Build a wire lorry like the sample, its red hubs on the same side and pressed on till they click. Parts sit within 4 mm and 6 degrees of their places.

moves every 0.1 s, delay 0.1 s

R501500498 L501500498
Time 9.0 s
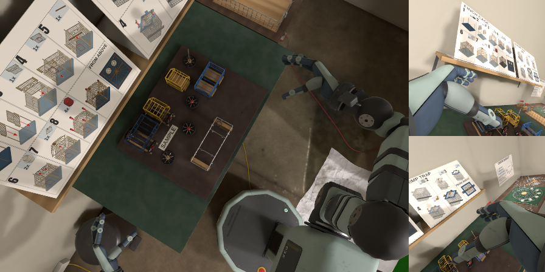C580 R551655307407536505507506600081t513490603i518589604m503590605r489590602e575617224 L442697215544518588581533452081t513510603i518411604m503411605r489410602e479670113

R501500499
R500503502501499497500
R498509507502498492500e495501512
R497515514503498487500e494501515
R495520520504496482500e493501520
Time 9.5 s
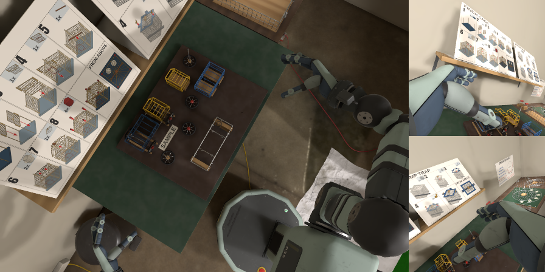C580 R550657309409541504506504600081t513490603i518589604m503590605r489590602e575617226 L442697215544518588581533452081t513510603i518411604m503411605r489410602e479670113

R493525525505494478500e492502526
R491528531507492475500e491504529
R488530535509490473500e490506532
R484531539511489471500e490508535
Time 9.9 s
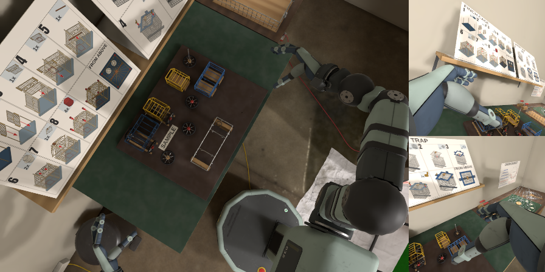C580 R547671323431572500495494600081t513490603i518589604m503590605r489590602e572618238 L442697215544518588581533452081t513510603i518411604m503411605r489410602e479670112

R480531542512487471500e489510538
R476529543513486472500e490514540
R471526545515485474500e490517541
R467521545516485476500e491520542
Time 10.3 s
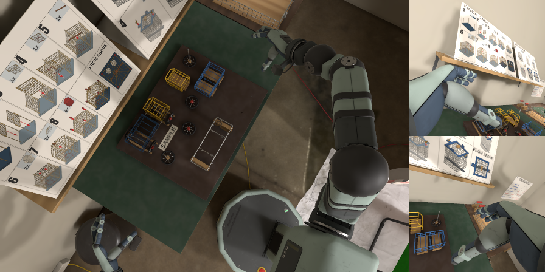C580 R540684341462593504473485595081t513490603i518589604m503590605r489590602e570621250 L442697215544518588581533452081t513510603i518411604m503411605r489410602e479670112

R465516544517487479500e492522541
R466511542516490482500e494525540
R470505539515493485500e495528539
R477501537514496489500e497530537
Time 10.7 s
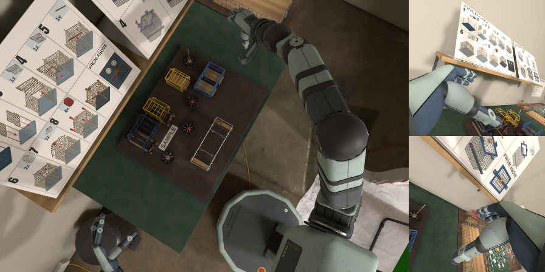C580 R523692364494597524447476581081t513490603i518589604m503590605r489590602e567632270 L442697215544518588581533452081t513510603i518411604m503411605r489410602e479670112

R488498535511500491500e499531535
R501496532508504493500e500531533
R513496529505507495500e501531530
R523499525501509496500e501531527
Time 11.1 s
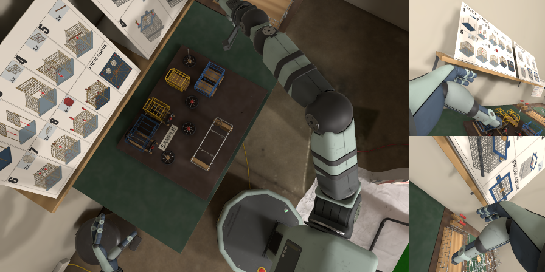C580 R519691379506593537444472578081t513490603i518589604m503590605r489590602e569640280 L442697215544518588581533452081t513510603i518411604m503411605r489410602e479670112

R532503520498511497500e502531524
R537506515496511498500e501529520
R540508510495511499500e501526516
R540510505494510500500e501523514
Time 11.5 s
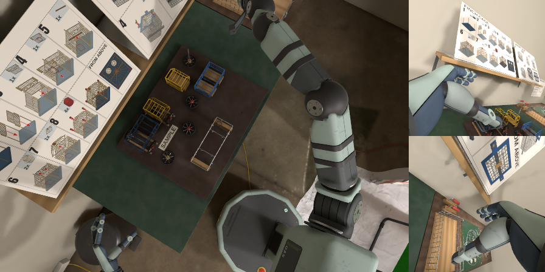C580 R532692389515593533455477586081t513490603i518589604m503590605r489590602e572650290 L442697215544518588581533452081t513510603i518411604m503411605r489410602e479670112

R537511501493509501500e500521512 L501499498
R531510498493507501500e498519509
R524508496495505500500e496516506
R516506495497504500500e495513504
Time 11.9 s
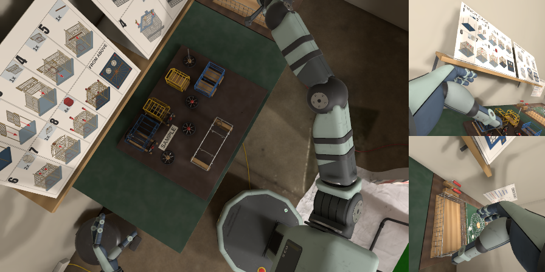C580 R548697392518596520468486594081t513490603i518589604m503590605r489590602e576657294 L442696215544518588581533452081t513510603i518411604m503411605r489410602e479670112

R509503495
hold
R502500495500500500500
R502500495
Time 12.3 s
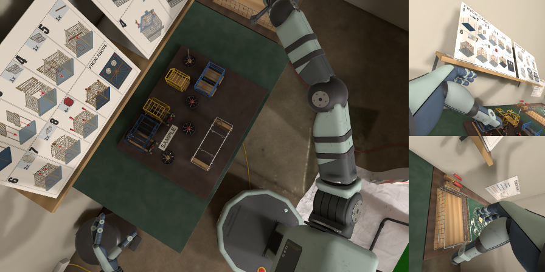C580 R552699392518597517471489595081t513490603i518589604m503590605r489590602e577658295 L442696215544518588581533452081t513510603i518411604m503411605r489410602e479670112

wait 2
Ri499500500m500489500r500496501
Ri497500500m500467492r500476499
Ri496500500m501452473r501449481
Ri496500500m502460461r502450459
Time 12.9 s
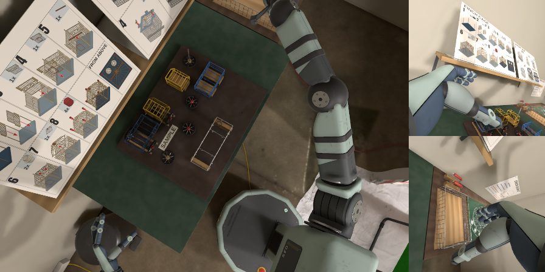C580 R552699392518597517471489595076t513490603i516589604m503567602r489575603e577658295 L442696215544518588581533452081t513510603i518411604m503411605r489410602e479670112

Rm502479466r503471459
Rr502492472
Rm500499493r500499489
Rr500500495
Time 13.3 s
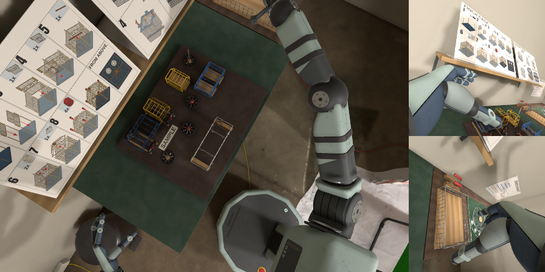C580 R552699392518597517471489595060t513489603i513588604m505536564r492534559e577658295 L442696215544518588581533452081t513510603i518411604m503411605r489410602e479670112

R501501494
R499503490499498501500
R496507485497495502500
R491512477495491503500
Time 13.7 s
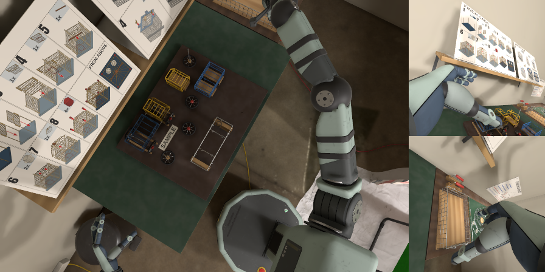C580 R551700390517597516469490594060t513489603i513588604m505536562r492534556e579657295 L442697215544518588581533452081t513510603i518411604m503411605r489410602e479670112

R486516470494488505500
R484519466493487506500
R482520465492486505500
R481521465491485505500
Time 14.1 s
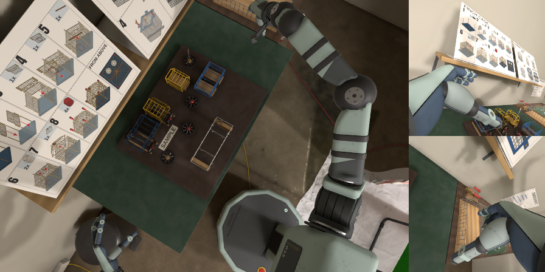C580 R544708377508599509452496588060t513489603i513588604m505536562r492534556e592655295 L442696215544518588581533452081t513510603i518411604m503411605r489410602e479670112

R481521465491485506500e513515507
R481521465492486506500
R482521466492486506500
R482521465491485506500
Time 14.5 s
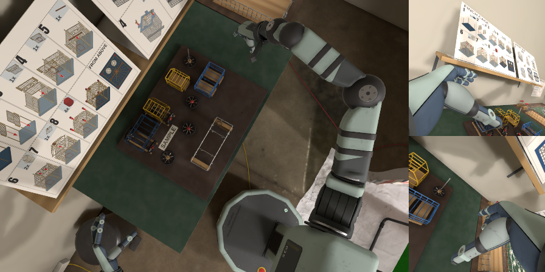C580 R534718363499600497434502575060t513489603i513588604m505536562r492534556e600660297 L442696215544518588581533452081t513510603i518411604m503411605r489410602e479670112

R482520466492486506500
R483519469493487505500
R486515473493489504500
R491510481495492503500
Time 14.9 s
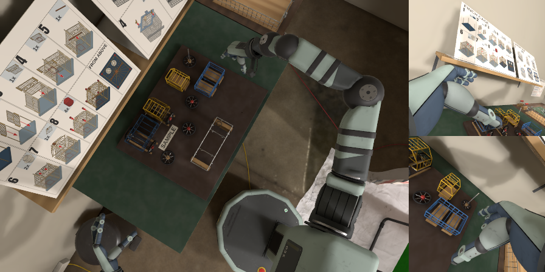C580 R525728348493598483418504557060t513489603i513588604m505536562r492534556e603666299 L442696215544518588581533452081t513510603i518411604m503411605r489410602e479670112

R496505488498496503500
R499502494499498501500
R501500497
hold
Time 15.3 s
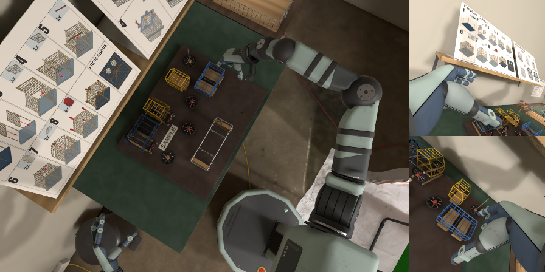C580 R523729345492598481416504554060t513489603i513588604m505536562r492534556e603668300 L442696215544518588581533452081t513510603i518411604m503411605r489410602e479670112

hold
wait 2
R503498497
R503498496
hold
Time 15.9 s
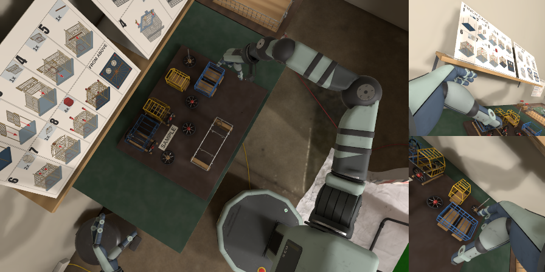C580 R523729345492598481416504554060t513489603i513588604m505536562r492534556e603667300 L442696215544518588581533452081t513510603i518411604m503411605r489410602e479670112

hold
hold
B500498501
B499492504
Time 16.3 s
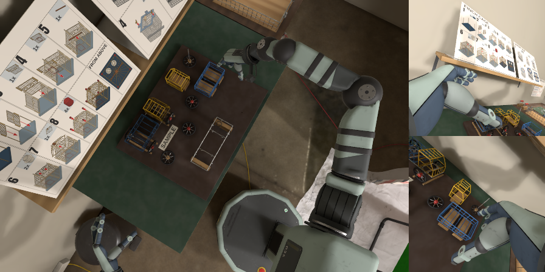C580 R524729345492598481416504554060t513489603i513588604m505536562r492534556e604668300 L442696215544518588581533452081t513510603i518411604m503411605r489410602e479670112

B498483508
B496473513
B495464517
B494457521
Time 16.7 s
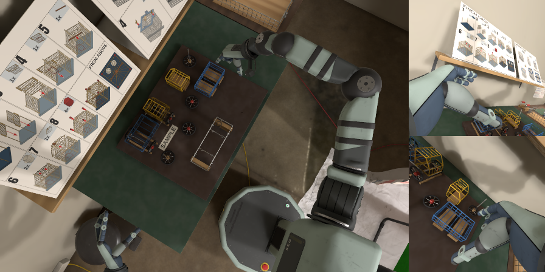C580 R523729350493598481414504551060t513489603i513588604m505536562r492534556e605668306 L445697218542518589583533455081t513510603i518411604m503411605r489410602e484670116

B494451524
B494446526
B493443528
B493441529
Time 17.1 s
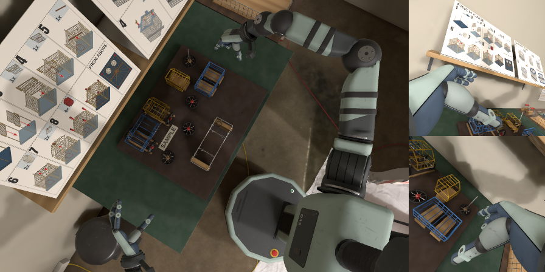C580 R522729364494598480410504544060t513489603i513588604m505536562r492534556e606668325 L455696227535518592586533461081t513510603i518411604m503411605r489410602e499670127

B493440528
B493442528
B494445527
B494450524
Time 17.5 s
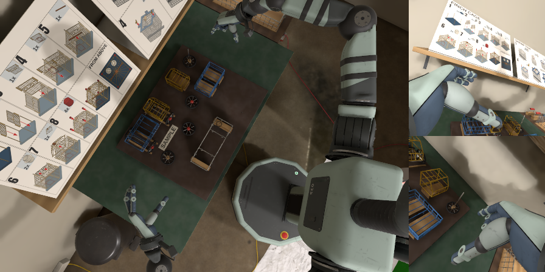C580 R518729383496598479407504535060t513489603i513588604m505536562r492534556e606668355 L465696240526518595589533470081t513510603i518411604m503411605r489410602e521670146

B494456521
B495463518
B496471514
B497480510
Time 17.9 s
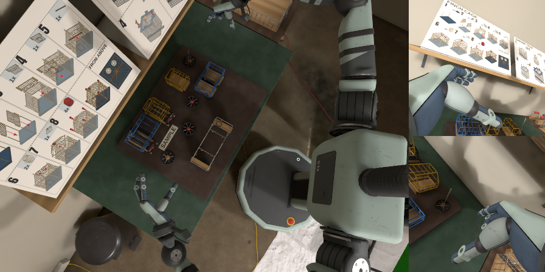C580 R516729392498598479405504530060t513489603i513588604m505536562r492534556e604667368 L470696246520518596591533474081t513510603i518411604m503411605r489410602e530670155

B498490506
hold
hold
hold
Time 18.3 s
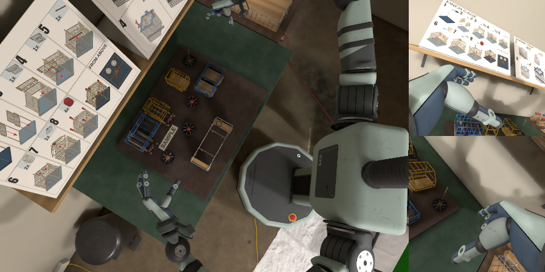C580 R515729394498598479404504529060t513489603i513588604m505536562r492534556e603667373 L471697248519518596591533476081t513510603i518411604m503411605r489410602e533670159

hold
hold
hold
hold
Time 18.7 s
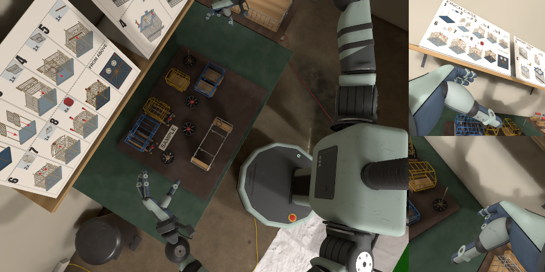C580 R515729394498598479404504529060t513489603i513588604m505536562r492534556e603668372 L471696248519518596591533476081t513510603i518411604m503411605r489410602e533670159

hold
hold
hold
R498503497499499500500t500503501i500496501 L505503502497500501500
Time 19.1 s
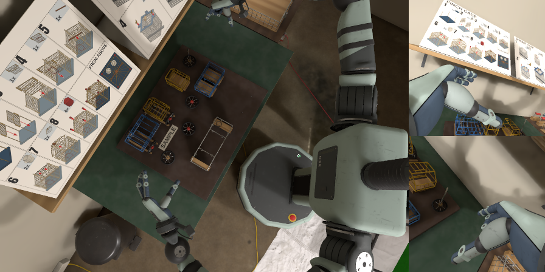C580 R514729394498598479404504529060t513489603i513588604m505536562r492534556e603668372 L471697248519518596591533476081t513510603i518411604m503411605r489410602e533670159

R493507494498498501500t500507501i500493501 L510509506493500502500
R485514491497496502500t500510501i500491501 L515517512487500503500
R478520488496494502500t500511500i500492499 L520524518481500504500
R474525485495492502500t500511500 L525530523477500504500
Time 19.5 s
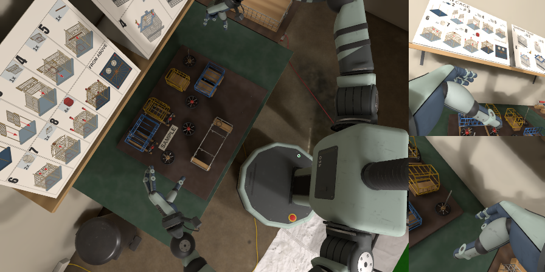C580 R508735391498597475403504523044t513499605i513576607m505536562r492534556e596669372 L477704254518537591590531470081t513510603i518411604m503411605r489410602e534663162

R471528483495491503500t500511500 L528533524475499505500
R470528483495492503500t500511500i500497499 L529534525474499505500
R470527483494492503500t500511500i500493500 L529534525473500505500
R472526484494492503500t500510500i500490500 L529534525473500505500
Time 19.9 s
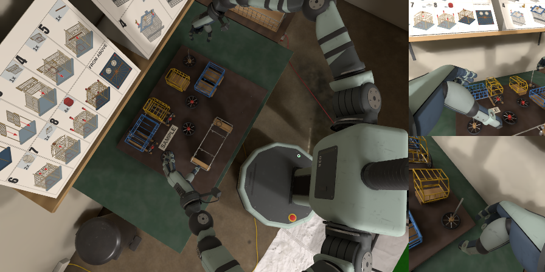C580 R494748384499594466400502509029t513512605i513571605m505536562r492534556e580677368 L489721265513570570588524459081t513510603i518411604m503411605r489410602e534650176

R476523486496493502500t500509500i500489500 L529534526474500506500
R483516489497495502500t500501500i500495500 L529534526474500506500
R491510492498497502500t500503499i500495499m500500499r500500499 L529533526475500505500
R497504495t500499500i500499500m501500500 L527531525476500505500
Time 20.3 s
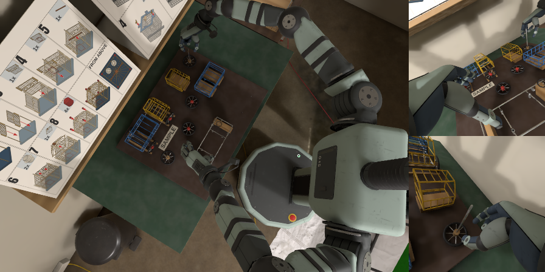C580 R485756379500592462400500501018t513518605i513562605m505536562r492534556e570686363 L499735274507591541587514453081t513510603i518411604m503411605r489410602e536643197

Rt500503500i500496500m500500501 L524528522479500505500
R502498498t500503500m500500501 L518520515485500503500e509510543
Rt501511498i501490498m500500498r500500498 L511512508491499502500e500512521
Rt500501500i500499500m500501500r500500501 L505506502495499501500e498508509
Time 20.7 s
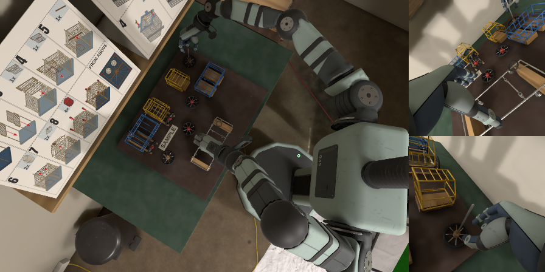C580 R485757379499592461400499500013t513521604i513558605m505536563r492534555e569689362 L508746283502599515587506450081t513510603i518411604m503411605r489410602e542643223

R501498497500500500500t500503500i500497500r500500501
Rt499496501i499503501m500500501
hold
hold
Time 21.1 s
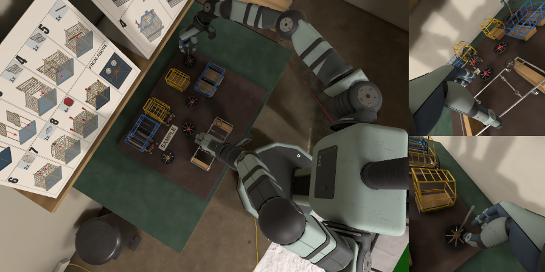C580 R485756379499592461400499500011t513523604i513556605m505537562r492534556e569689362 L508747283501599512587505451081t513510603i518411604m503411605r489410602e542644225

hold
hold
L501499498
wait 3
R502501496
R503505494
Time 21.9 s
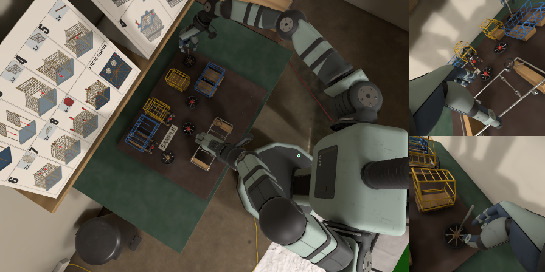C580 R485756379499592461400499500012t513522604i513556605m505537562r492534556e569689362 L508747283501599512587505451081t513510603i518411604m503411605r489410602e542644225

R503511492
R503515490501500500500
R502516489
R502513492
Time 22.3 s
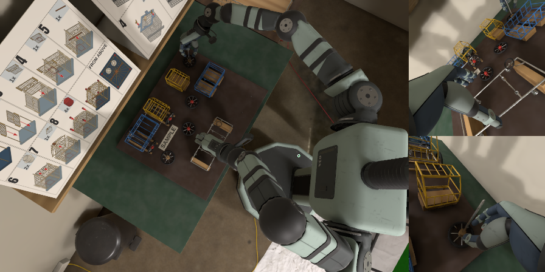C580 R485761376499592461400500500012t513522604i513557605m505537562r492534556e569690363 L508747283501599512587505451081t513510603i518411604m503411605r489410602e542644225

R502509494
R502504496
hold
hold
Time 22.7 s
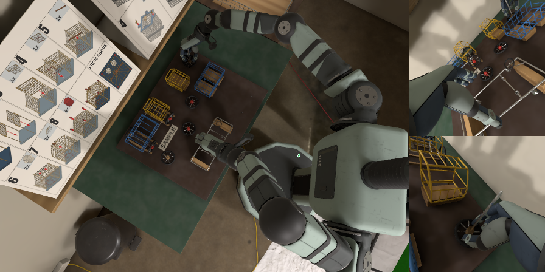C580 R485766374499592462400500500012t513522604i513557605m505537562r492534556e569693362 L508747283501599512587505451081t513510603i518411604m503411605r489410602e542644225

hold
hold
hold
R501497498
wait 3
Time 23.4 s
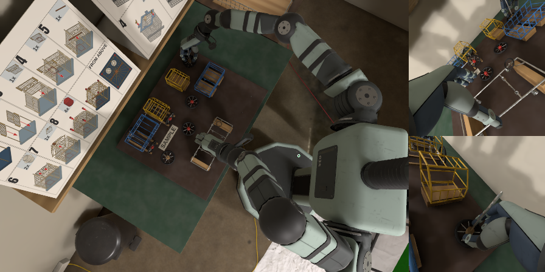C580 R485766374499592462400500500012t513522604i513557605m505537562r492534556e569692362 L508747283501599512587505451081t513510603i518411604m503411605r489410602e542644225

R502499498 L501502499
R502500498 L501505500501500500500
L502510502e490513502
L502515502e486519501
L502518502e487521503
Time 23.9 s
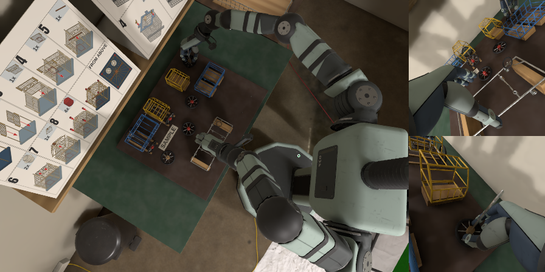C580 R485766374499592462400500500012t513522604i513557605m505537562r492534556e568693362 L509750283502599513587505451081t513510603i518411604m503411605r489410602e540646225

L502519502501500501500e487522503
L502516502e488520501
R502499498 L501511500e491516500
L501507499e495511501
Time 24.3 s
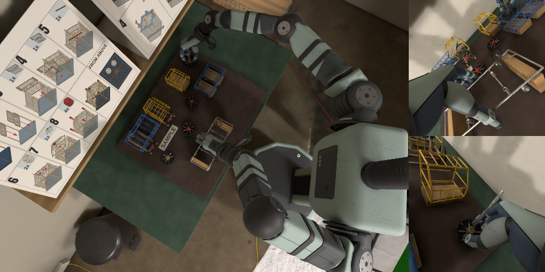C580 R485766374499592462400500500012t513522604i513557605m505537562r492534556e568693362 L509758285501599513587506451081t513510603i518411604m503411605r489410602e535655226

L501503499
L501501499
hold
hold
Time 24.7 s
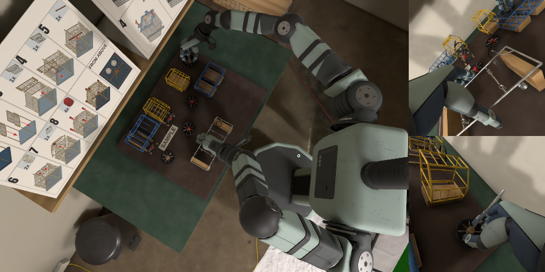C580 R485767374499592462400500500012t513522604i513556605m505537562r492534556e568693362 L509760285501599513587506451081t513511603i518411604m503411605r489410602e534657226

Rt500502500i500499500
Rt500505500i500496500
Rt500505500
Rt500505500i500495500
Rt500504500i501495500
Rt500504500i501495500
